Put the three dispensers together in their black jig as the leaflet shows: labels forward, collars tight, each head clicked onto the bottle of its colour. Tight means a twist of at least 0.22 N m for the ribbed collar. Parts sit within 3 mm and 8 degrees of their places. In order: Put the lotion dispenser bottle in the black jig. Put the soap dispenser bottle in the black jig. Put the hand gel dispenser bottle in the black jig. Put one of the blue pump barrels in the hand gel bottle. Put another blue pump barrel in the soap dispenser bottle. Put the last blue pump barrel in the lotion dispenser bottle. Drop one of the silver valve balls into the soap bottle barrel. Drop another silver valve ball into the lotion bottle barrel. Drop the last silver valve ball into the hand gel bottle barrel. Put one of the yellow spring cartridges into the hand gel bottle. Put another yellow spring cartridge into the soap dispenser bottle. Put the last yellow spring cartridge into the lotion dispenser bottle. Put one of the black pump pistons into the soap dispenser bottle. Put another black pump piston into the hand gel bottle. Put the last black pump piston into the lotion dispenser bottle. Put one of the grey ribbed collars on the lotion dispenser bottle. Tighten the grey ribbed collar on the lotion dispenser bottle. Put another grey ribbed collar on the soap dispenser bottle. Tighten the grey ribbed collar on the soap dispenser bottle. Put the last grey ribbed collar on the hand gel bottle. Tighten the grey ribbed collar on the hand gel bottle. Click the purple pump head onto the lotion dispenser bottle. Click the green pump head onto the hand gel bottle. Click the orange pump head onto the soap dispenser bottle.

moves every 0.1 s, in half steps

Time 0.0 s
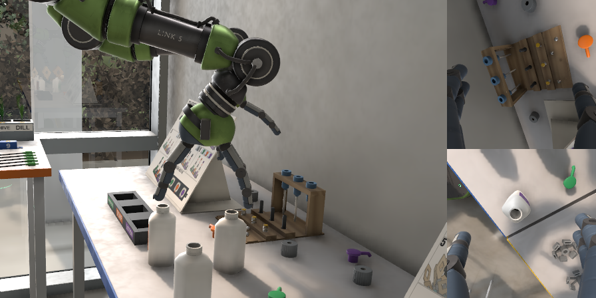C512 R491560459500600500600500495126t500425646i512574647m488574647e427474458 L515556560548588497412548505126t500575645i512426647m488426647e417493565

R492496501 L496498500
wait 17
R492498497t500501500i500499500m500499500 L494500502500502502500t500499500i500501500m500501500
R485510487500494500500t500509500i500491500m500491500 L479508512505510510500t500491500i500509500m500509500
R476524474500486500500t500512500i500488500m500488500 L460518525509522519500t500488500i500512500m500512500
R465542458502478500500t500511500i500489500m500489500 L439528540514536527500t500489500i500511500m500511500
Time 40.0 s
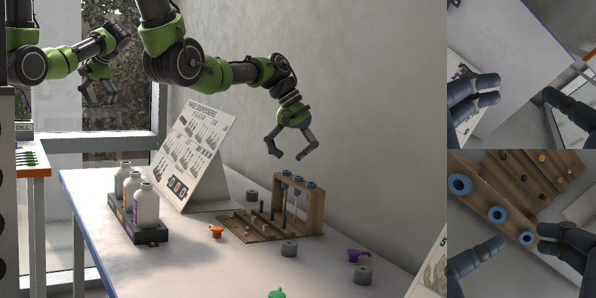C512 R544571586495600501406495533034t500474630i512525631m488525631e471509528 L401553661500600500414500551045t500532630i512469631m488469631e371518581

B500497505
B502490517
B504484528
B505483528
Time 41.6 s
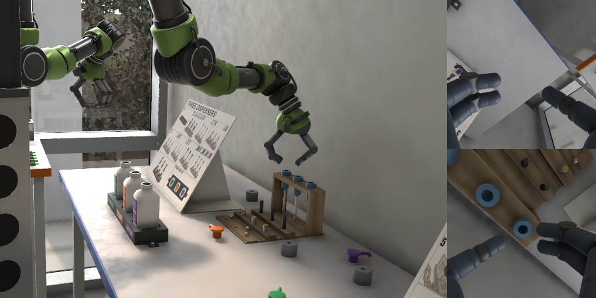C512 R545577593495600501403495525034t500474630i512525631m488525631e477508531 L397553657500600500410500544045t500532630i512469631m488469631e373518576

hold
hold
hold
hold
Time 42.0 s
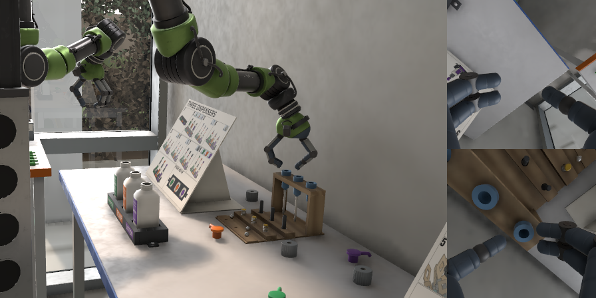C512 R545579593496600501404495526034t500474630i512525631m488525631e477508531 L397553657500600500410500544045t500532630i512469631m488469631e373518576

hold
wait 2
R497498500
hold
hold
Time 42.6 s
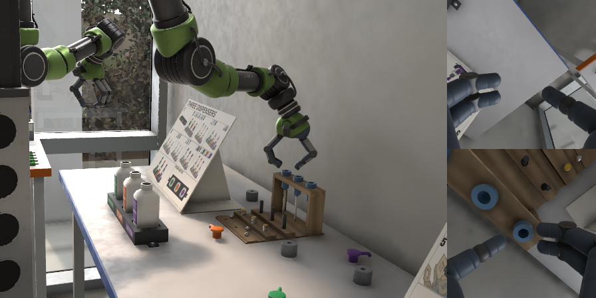C512 R545579593496600501404495526034t500474630i512525631m488525631e477508531 L397553657500600500410500544045t500532630i512469631m488469631e373518576

hold
R497502500
R497506500501498501500
R497512500
R499516499
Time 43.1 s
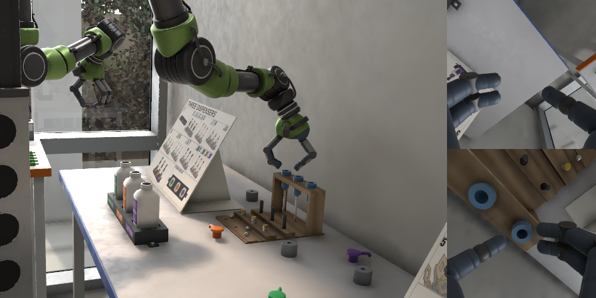C512 R545580594495600501403495526034t500474630i512525631m488525631e477508531 L397553657500600500410500544045t500532630i512469631m488469631e373518576

R499518499
R499514499t500505500i500496500m500495500
R499510499i500495500
R499506499t500505500i500495500m500494500
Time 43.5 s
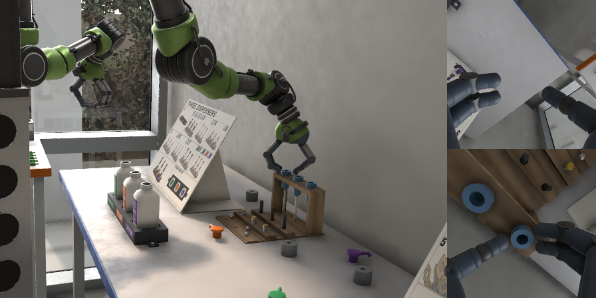C512 R545583594495600502403495525027t500477630i512522631m488522631e477508531 L397553657500600500410500544045t500532630i512469631m488469631e373518576

Rt500505500i500495500m500494500
Rt500505500i500495500m500494500
Rt500505500i500495500m500494500
Rt500502499i500499499m500499499
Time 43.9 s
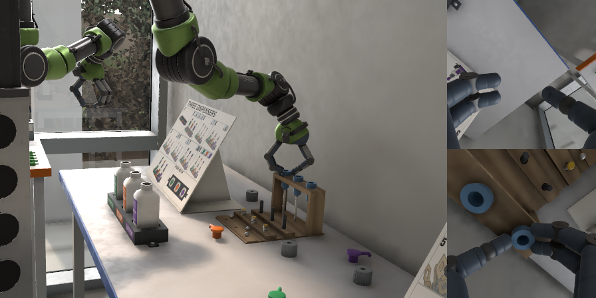C512 R545584594495600502403495525018t500482630i512518631m488516632e477508532 L397553657500600500410500544045t500532630i512469631m488469631e373518576

Rt500505497i500497498m500497498
Rt500508494i500495496m500495496
Rt500508495i500493497m500494497
Rt500508496m500493497
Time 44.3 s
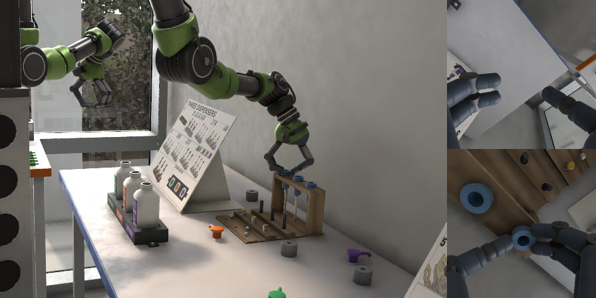C512 R545584594495600502403495525017t500483629i512518630m488516631e477508532 L397553657500600500410500544045t500532630i512469631m488469631e373518576

R499492499i500493497
R499482499
R499466499
R500448497500500503500
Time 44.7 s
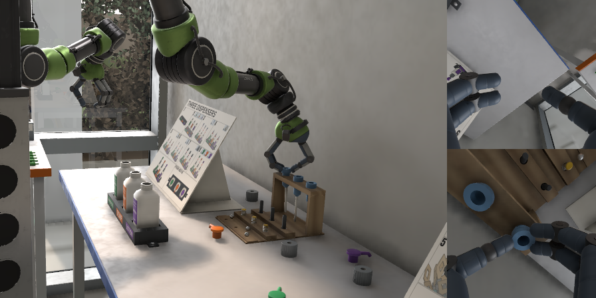C512 R545582594495600502403495525016t500483628i512518631m488516631e477508531 L397553658500600500410500544045t500532630i512469631m488469631e373518576

R500428497
R500408497500500503500
R497394497500500503500
R497382497
